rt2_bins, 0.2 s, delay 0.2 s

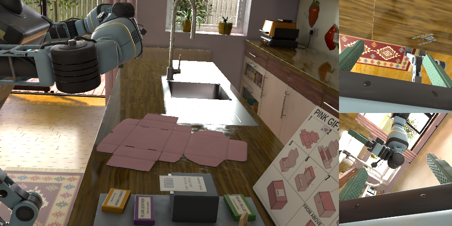R 422 134 1123, -28 96 -8, -73 -16 66, 110. L 434 410 959, 0 -1 -100, 0 -100 1, 110. Base. Camera 542 -1144 1270, 6 95 -32, 100 -5 7

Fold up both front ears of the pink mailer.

0 156 121 128 128 214 94 0 128 128 128 128 128 128 0 128 128 128
